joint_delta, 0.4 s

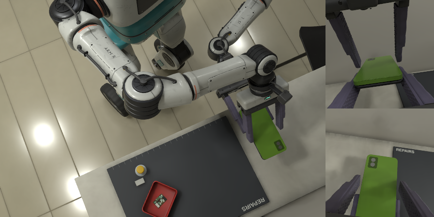R joints 106 8 -106 83 -106 81 96, 597 -36 143, 52 -18 -84, -33 -95 0, 84. L joints 49 25 -88 107 -41 -64 -87, 567 -25 110, 95 -32 -1, -32 -95 0, 76. Torso joints 368. Camera 553 -395 1218, -18 17 -97, 68 73 0

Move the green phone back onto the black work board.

R494500496499493494501500 L500500500500498500501484
